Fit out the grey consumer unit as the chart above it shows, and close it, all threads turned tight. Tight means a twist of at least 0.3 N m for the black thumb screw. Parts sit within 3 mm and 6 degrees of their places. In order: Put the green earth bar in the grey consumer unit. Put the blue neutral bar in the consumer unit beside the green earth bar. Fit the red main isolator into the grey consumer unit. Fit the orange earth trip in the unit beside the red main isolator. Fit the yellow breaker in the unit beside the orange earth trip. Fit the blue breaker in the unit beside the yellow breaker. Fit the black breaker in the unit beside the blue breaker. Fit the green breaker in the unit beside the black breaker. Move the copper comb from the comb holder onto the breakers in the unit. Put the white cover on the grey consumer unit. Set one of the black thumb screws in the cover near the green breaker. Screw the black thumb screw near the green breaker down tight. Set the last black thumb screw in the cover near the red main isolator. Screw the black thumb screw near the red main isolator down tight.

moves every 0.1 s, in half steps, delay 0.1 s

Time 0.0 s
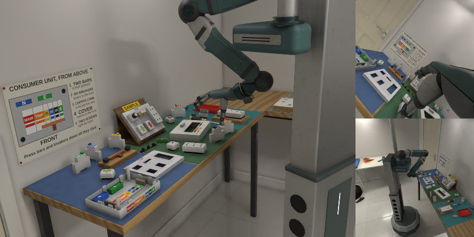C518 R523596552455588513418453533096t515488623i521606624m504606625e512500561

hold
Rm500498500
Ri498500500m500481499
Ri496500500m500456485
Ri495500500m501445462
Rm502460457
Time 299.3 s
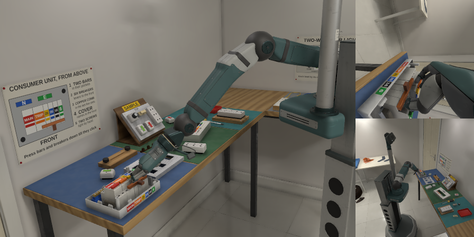C518 R459625495443576531448496415013t517527606i518567608m506543574e566529528

R500448502
R500468502
R500486500
hold
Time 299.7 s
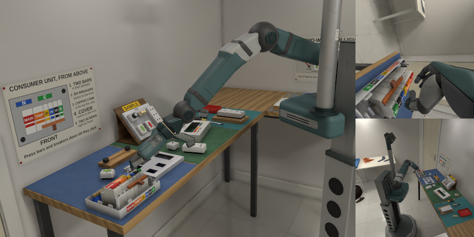C518 R459618495443576531448497415012t517527606i518566608m506543574e568524529

hold
Rt500499501i499501502
Rt501494509i498509511
Rt501480517i497523517
Rt501469516i499531513
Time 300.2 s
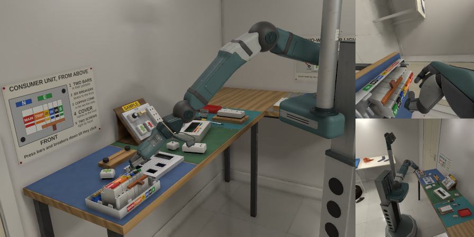C518 R459618495443576531448496415026t518520616i515578620m506543574e568524529

Rt498469507i500524504
Ri501515498
Rt497491498
hold
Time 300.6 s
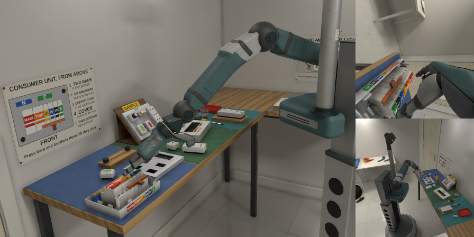C518 R459618495443576531448496415069t516489623i515605624m506543574e568524529

hold
Rt500499500
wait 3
R500478500t500511502i500484502
R500456502t500512502i500483502
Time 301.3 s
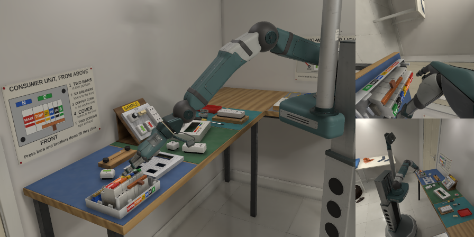C518 R459617495444576531448497415071t515488623i515605624m506543574e568524529

R503438506t500513501i500486501
R504430512498504498500t500509500i500490500
R507444531495510493500i500496500
R510466555492516489500t500504499i500497500
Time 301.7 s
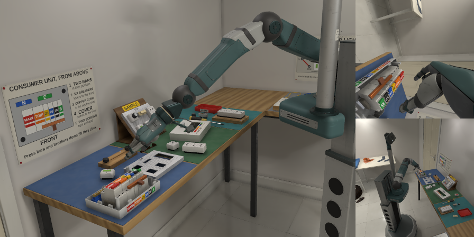C518 R459603499446578532445496416045t515504625i515585626m506543574e572514531

R518484580490524485500t500504500i500501500
R525494602485530482500i500493499m500500499
R535496616483536478500i500498500m500501500
R542496627480542477500t500502500i500499500
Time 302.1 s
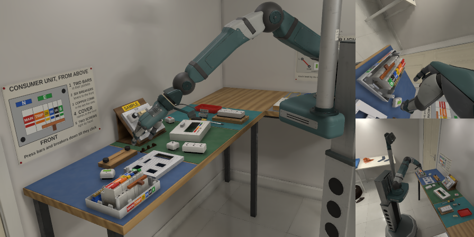C518 R465601519464587533428496431039t515507625i515581625m506543574e575507540

R552498634478546477500t500502499
R558498639478550477500
R566498638476552475500t500503500
R572498633477554477500t500507500i500492499m500499499
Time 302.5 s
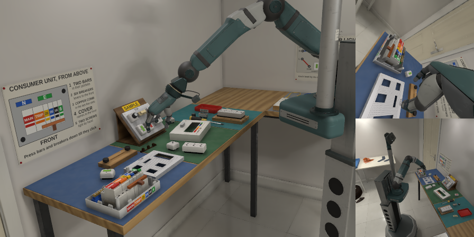C518 R478601547491596526408502461038t515510624i515582626m506544574e581499551

R577498626479554479500t500501500i500501500m500499500
R579498616479552479500i500502500
R577500602481550480500t500498500
R572500591484546484500
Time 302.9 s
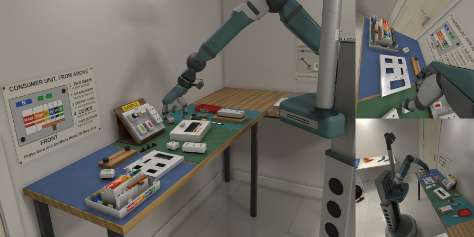C518 R493601568511599511401512494035t515512624i515582625m506543574e586494559

R563500576486540486500
R555500559488532490500
R540500541493524491500
R526500527495514495500
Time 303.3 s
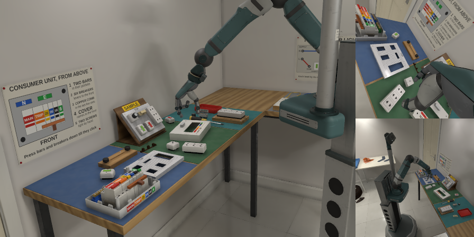C518 R506601582521598497404521520036t515511624i515582625m506543574e592490565

R512500516498506498500
hold
R500500502
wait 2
B508500498
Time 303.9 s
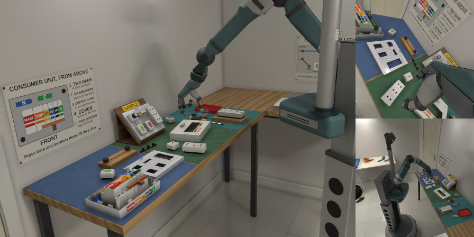C518 R509601584522597494406523524036t515511624i515582625m506543574e593490567

B521500494
B535500490
B546499487
B555499485
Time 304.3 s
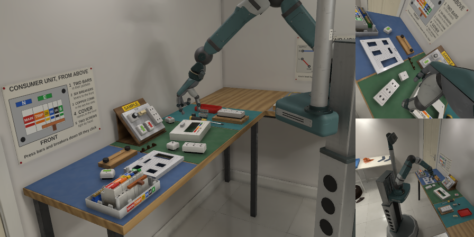C518 R505601597522597494406523526036t515511624i515582625m506543574e589490580

B560499485
B560499484
B557499484
B550499487
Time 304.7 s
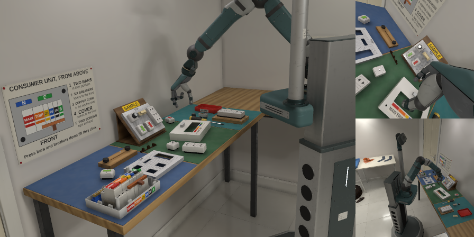C518 R498601628522597493408523531036t515511624i515582625m506543574e581490607

R502498498500500500500 B540500490
B527500493
R501498496 B512500496
hold
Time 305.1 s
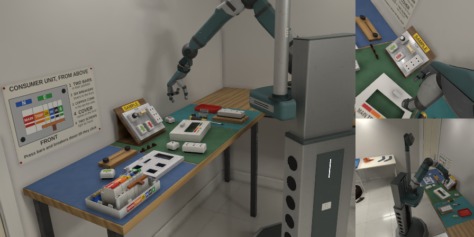C518 R495601645522597492408523533036t515511624i515582625m506543574e577490619

hold
hold
hold
hold
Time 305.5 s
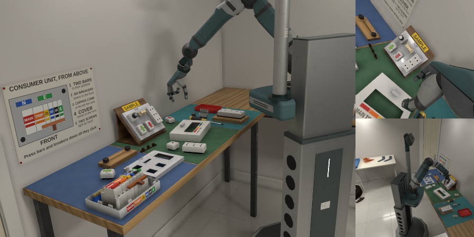C518 R495601646522597492409523533036t515511624i515582625m506543574e577490620

hold
hold
hold
R500528500
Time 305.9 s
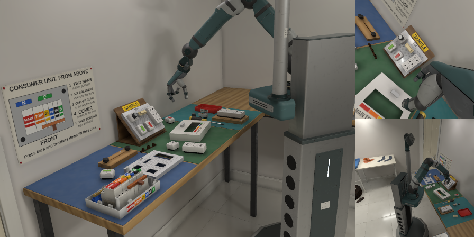C518 R495601646522597492409523533036t515511624i515582625m506543574e577490620

R500560500
R500592500
R500610500
R500598500
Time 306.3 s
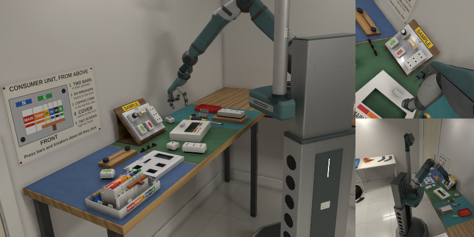C518 R495613646522597492409523533036t515511624i515582625m506543574e572495622

R500572500
R502538500
R502512500
hold
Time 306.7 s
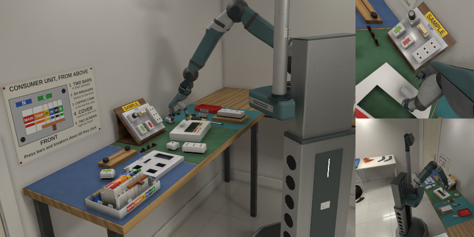C518 R495629646522597492409523533036t515511624i515582625m506543574e564503625

hold
R496498503
R495500505
R497508505
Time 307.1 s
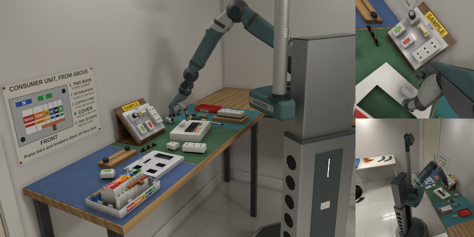C518 R495629646522597492409523533036t515511624i515582625m506543574e564503625

R498516502
R500524500
R500528500
R500524500
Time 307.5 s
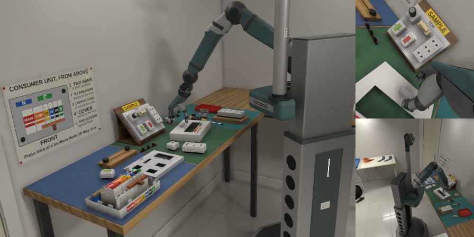C518 R494632646522597492409523533036t515511624i515582625m506543574e562505625

R500516500t500506500i500495500
hold
R500502500i500495500
Rt500504500i500495500
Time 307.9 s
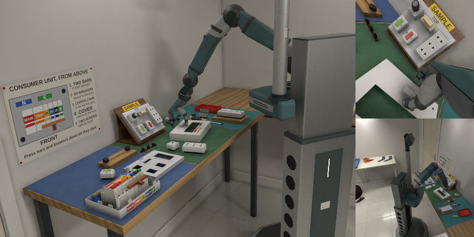C518 R494636646522597492409523533029t515516624i515578625m506543574e560508626

Rt500504500i500495500
Rt500504500i500495500
Rt500504500i500495500
Rt500505500i500498500
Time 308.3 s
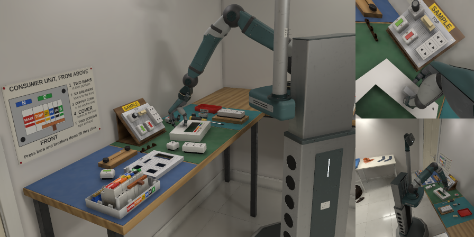C518 R494636646522597492409523533024t515519625i515572626m506543574e560508626

Rt500505499i500495499
Rt501513497i502487497m500500497
Rt502521495i503479495
Rt502522494i503479494m500500497
Rt501523494i502478493m500500497
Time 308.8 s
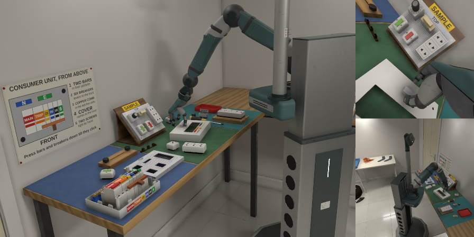C518 R494636646522597492409523533021t516520624i516570625m506543572e560508626

R502500500m500500497
Rm500500497
Rt502523494i503479494m500500497
hold
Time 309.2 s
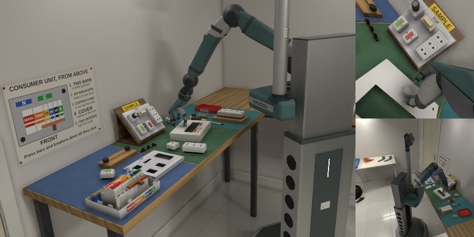C518 R494636646522597492409523533021t515521624i515570625m506543567e560508626

R500496500m500500497
R500470500
R500436502
R502398502m500501498
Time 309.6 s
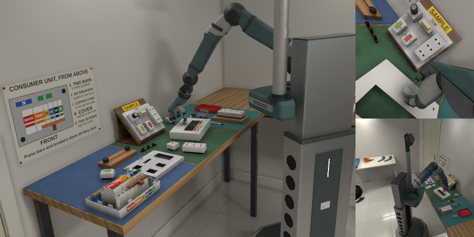C518 R494632646521597492408523533021t515521624i515570625m506543565e561506626

R502372500
R506374497
R515394494
R522434487
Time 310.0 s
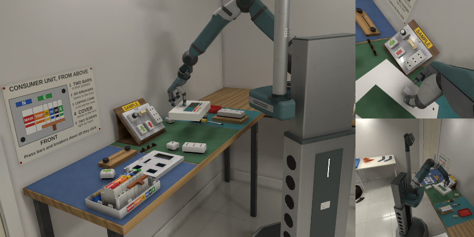C518 R495607646521597492408522533021t515521624i515570625m506544563e573493621

R525472476500498498500
R508494446500490498500
R492498414500482498500
R480500386500474500500
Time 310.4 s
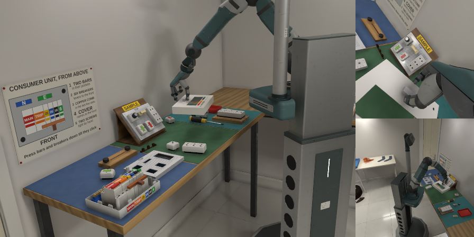C518 R498601637522597493407523528021t515521624i515570625m506544563e580487617

R475500368500470500500
R480500361500470500500
R487500367500472500500
R495498394500478498500
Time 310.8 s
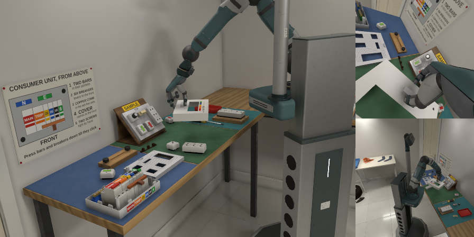C518 R494601607522597499403522505021t515521624i515570625m506544563e579487606

R499498425500486498500
R500500460498494500500
R500500484
hold
